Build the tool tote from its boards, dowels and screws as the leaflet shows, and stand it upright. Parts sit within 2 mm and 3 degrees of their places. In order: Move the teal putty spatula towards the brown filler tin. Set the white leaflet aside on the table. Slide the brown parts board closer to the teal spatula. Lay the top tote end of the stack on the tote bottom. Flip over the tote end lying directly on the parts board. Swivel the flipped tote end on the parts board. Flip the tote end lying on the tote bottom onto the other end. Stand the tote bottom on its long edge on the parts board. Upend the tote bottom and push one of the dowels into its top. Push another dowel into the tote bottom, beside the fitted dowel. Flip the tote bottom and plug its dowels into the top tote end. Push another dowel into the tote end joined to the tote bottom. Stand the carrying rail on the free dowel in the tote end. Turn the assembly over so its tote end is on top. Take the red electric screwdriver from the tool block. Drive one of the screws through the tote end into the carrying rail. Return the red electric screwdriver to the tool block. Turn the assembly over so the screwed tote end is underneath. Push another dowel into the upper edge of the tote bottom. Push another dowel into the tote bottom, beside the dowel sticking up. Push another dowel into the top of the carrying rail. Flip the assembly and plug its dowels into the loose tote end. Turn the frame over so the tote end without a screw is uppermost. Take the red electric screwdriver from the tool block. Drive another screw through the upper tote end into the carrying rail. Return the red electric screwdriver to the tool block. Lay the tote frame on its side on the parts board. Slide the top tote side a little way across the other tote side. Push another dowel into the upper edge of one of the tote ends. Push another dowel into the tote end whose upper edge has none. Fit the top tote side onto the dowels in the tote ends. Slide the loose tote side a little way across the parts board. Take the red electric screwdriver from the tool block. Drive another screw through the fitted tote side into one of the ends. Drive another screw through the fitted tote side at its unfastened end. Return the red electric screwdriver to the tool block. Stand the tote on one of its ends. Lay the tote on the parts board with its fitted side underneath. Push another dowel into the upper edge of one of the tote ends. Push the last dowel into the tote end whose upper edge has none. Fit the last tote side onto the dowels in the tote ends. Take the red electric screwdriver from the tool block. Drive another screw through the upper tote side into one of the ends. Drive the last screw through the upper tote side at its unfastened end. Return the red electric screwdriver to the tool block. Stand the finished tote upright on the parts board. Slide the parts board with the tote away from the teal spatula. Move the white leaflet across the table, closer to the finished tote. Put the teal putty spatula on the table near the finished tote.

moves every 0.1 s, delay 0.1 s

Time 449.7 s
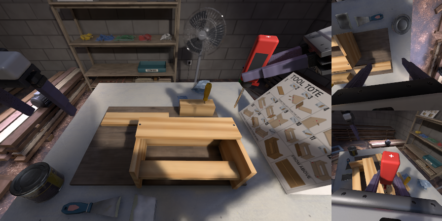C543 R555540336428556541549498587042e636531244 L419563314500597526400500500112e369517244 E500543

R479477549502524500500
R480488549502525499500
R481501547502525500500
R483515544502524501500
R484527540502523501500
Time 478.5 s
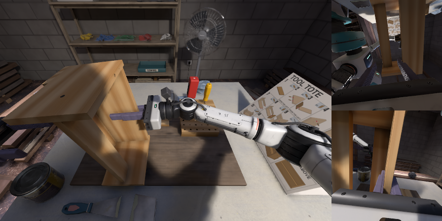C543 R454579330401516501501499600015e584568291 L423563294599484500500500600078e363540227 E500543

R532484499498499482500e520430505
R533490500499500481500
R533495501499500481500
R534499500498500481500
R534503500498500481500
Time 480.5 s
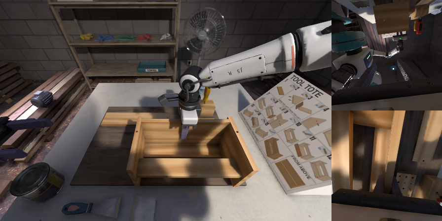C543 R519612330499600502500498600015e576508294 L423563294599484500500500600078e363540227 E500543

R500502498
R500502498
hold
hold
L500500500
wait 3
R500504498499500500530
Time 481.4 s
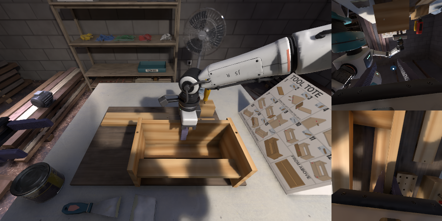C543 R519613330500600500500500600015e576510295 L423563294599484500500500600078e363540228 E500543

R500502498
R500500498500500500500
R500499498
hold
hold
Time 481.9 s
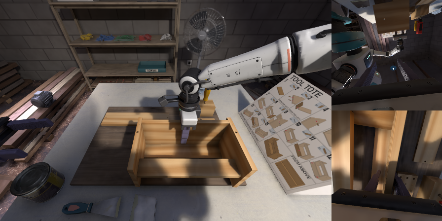C543 R519613329500600500500500600045e576510295 L423563294599484500500500600078e363540228 E500543

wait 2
R500493500 L504506508500499505536
R500483500 L509514517500500511500
R500470500 L515523528500500519500
R500459500 L520530538500500526500
R501454500 L521534543500500529500e505507530
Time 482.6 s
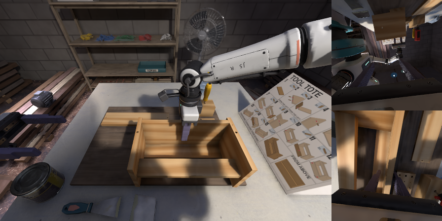C543 R519606329499600500500500600045e577507293 L427569301600501500500500600104e364542231 E500543

R501454501 L520535545500499530500e508505536
R502459504500497499500 L519535545501499530500e511504539
R506466510500493498473 L518535545501499530500e514501541
R512478519500487497500 L518534545501499530500
R517491527500481496500 L517533545500499530500
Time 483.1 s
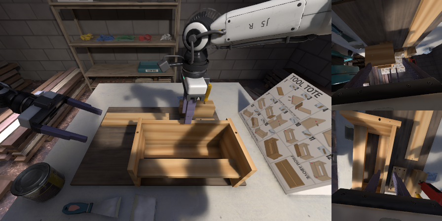C543 R520582332501600501495499600045e579498288 L438588326585553499501500600114e369546252 E500543

R519503531501477495500 L516533544500499531500
R520512531503475495500e496511508 L515533544501499531500
R519520529504474494500 L515532544501499530500
R517527527505474493500 L515531544501499530500
R516536525506474493500 L514530542501500530500
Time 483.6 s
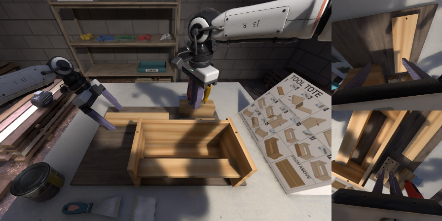C543 R530585347508599506453499588018e577504292 L446606350543590500500500600114e389542281 E500543

R515542523507475493500 L512527539501500528500
R513544520507476493500 L508519529501499521500
R510543517506478493500 L505512518501499513500
R507532511505484495500 L501506508501500507500
R504519507504490498500e507513502
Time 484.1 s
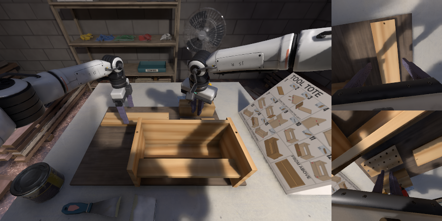C543 R538607359516596522418500558018e578515296 L452617368502600500499500600114e423541299 E500543

R502508503502496499500e506509501 L500500500
L500501500500500500500
R500500501500500500500 L500501500
R500500500
hold
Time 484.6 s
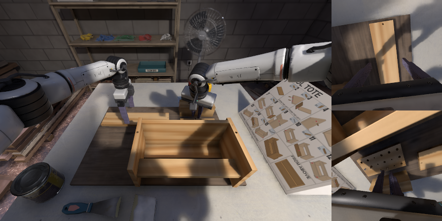C543 R539612361516595527413500550018e580519297 L452618369500600500499500600114e425541299 E500543

hold
hold
R500503500 L500506500
R500507500 L500513500
R500512501 L500521500
R500515501 L500524500
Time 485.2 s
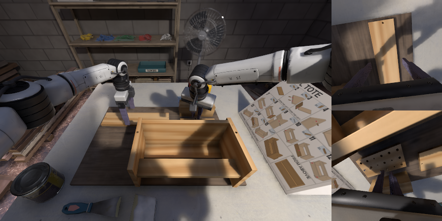C543 R539615361516595526413500550018e580520297 L452622369500600500500500600114e426543299 E500543

R500513500 L500519500
R500509500 L500512500
R500504500 L500505500
hold
hold
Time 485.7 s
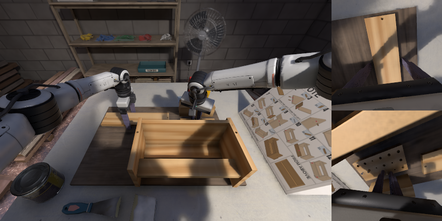C543 R539620361516595526413500550018e579523298 L452629369500600500499500600114e428547299 E500543

R500500500500500500482 L500500500500500500460
L500500500500500500460
L500500500500500500460
L500500500500500500460
L500500500500500500490
L500500500500500500490
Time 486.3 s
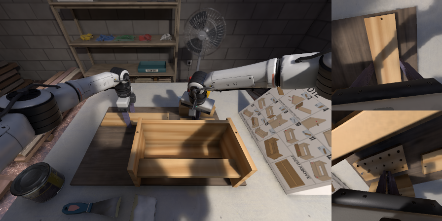C543 R539620361516595526413500550006e579523298 L452629369500600500499500600090e428547299 E500543

L500500500500500500490
R500496500
R500493500
R500489500
R500487500
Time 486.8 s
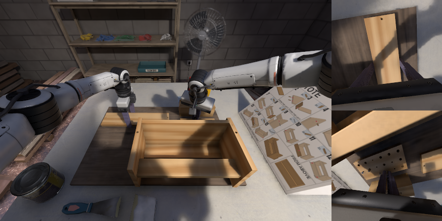C543 R539618361516595526413500550006e579522298 L452629369500600500499500600090e428547299 E500543

R500492500
R500498500
hold
hold
R500496500
R500491500
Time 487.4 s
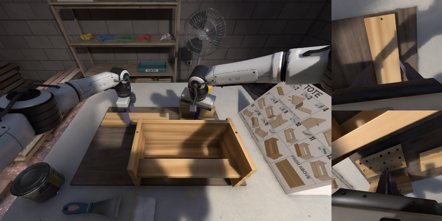C543 R539614361516595526413500550006e579520297 L452629369500600500499500600090e428547299 E500543

R499484498501500499500
R496478496502499498500
R488471491503498496500
R480465486505497493500
R472460481508496490500
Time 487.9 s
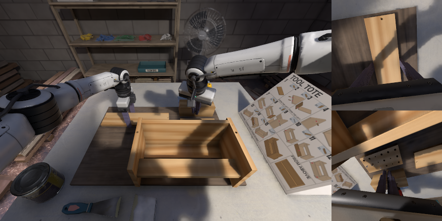C543 R535602358519593531412502548006e579514296 L452629369500600500499500600090e428547299 E500543

R467458477509496489500e465466491
R464459475507496489500
R462462473505497491500
R458469471503498496500
R455476469
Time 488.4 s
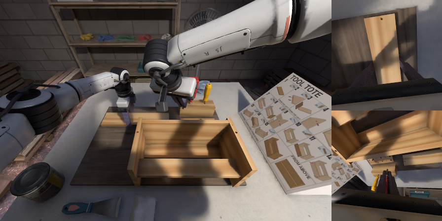C543 R516580345532583545410512542006e561498291 L452629369500600500499500600090e428547299 E500543

R452483467497502504500
R449490465493504508500
R448495465491504511500
R449499465491504512500e477504497
R457504471492504510500
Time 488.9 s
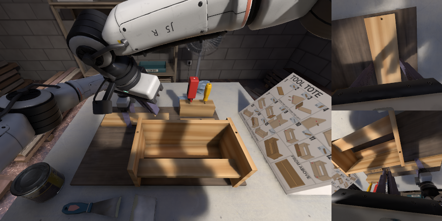C543 R488573326524591535411505546006e545495287 L452629369500600500499500600090e428547299 E500543

R468509479494503508500
R482515488496502505500
R492517495
R498515499500500501500
R500509500
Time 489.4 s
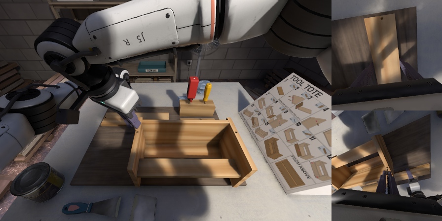C543 R476580317516595527413501550006e538500287 L452629369500600500499500600090e428547299 E500543

R500504500
hold
hold
hold
hold
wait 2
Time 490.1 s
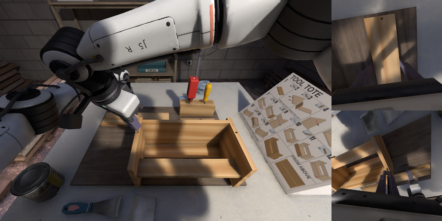C543 R476581317516595527413500550006e538500288 L452629369500600500499500600090e428547299 E500543

R501501501
R501502502
R501503502
R501504502
R501506502
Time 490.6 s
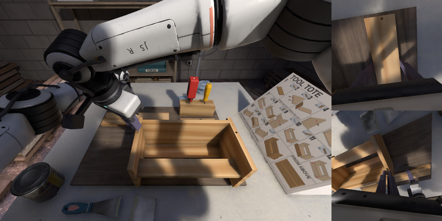C543 R476582318516595527413500550006e538501288 L452629369500600500499500600090e428547299 E500543

R501507501
R500506500
R500505501
R500505500
hold
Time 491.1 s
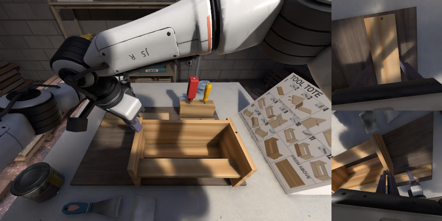C543 R476585318516595527413500550006e538502289 L452629369500600500499500600090e428547299 E500543

hold
R501501500500500500516
R501500501
hold
R501500501500501501500
R499499499500504502500
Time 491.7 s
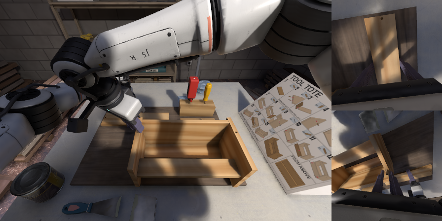C543 R477585318516595527413500550022e538502289 L452629369500600500499500600090e428547299 E500543

R499498499500509504500
R500496499501517507500
R500495498502523510500
R500496497502526511500
R500496498501526511500e508491497
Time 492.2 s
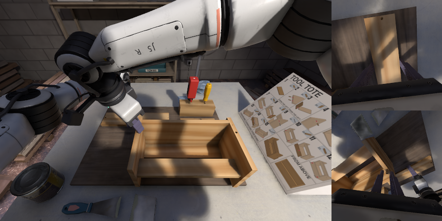C543 R477584318512596526428490569022e541501289 L452629369500600500499500600090e428547299 E500543

R500495499501526511500
R499495498502526511500
R500497495502527511500
R500500492502526511500
R500503491501521509500
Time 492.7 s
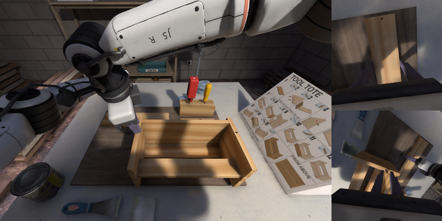C543 R476581316504597525475477594022e545496287 L452629369500600500499500600090e428547299 E500543

R499506492500515506500
R499508495500507503500
R500508498500502501500
R500509499
R500512500
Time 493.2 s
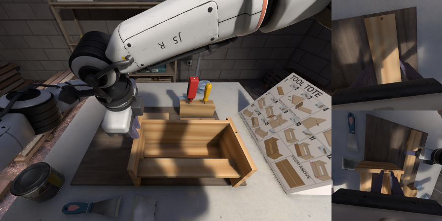C543 R476583313500597526501474597023e547494287 L452629369500600500499500600090e428547299 E500543

R500514500
R500515500
R501516500
R501516500
R501517500498499499500
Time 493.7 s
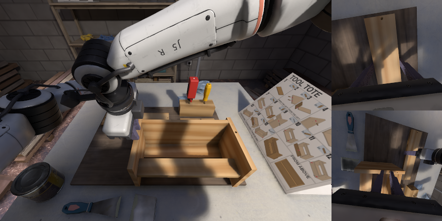C542 R476585313499596527501473596023e546494287 L452629369500600500499500600090e428548300 E500543

R501517501
R501517501
R502518501
R502519501
R502520501
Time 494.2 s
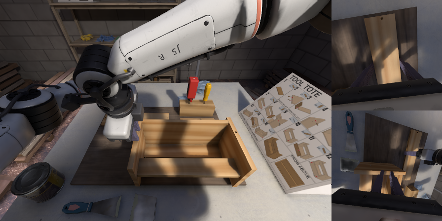C542 R476587313499596528501472596023e546495287 L452629369500600501499499600090e428548300 E500543

R502520502
R502521502
R502520502
R502517502
R502511502
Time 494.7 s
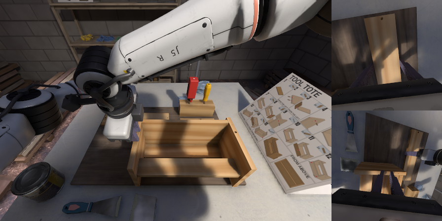C542 R475587313499596527501473596022e545495288 L452629369500600501499499600090e428548300 E500543

R502506502
R502505502
hold
hold
hold
R502503502
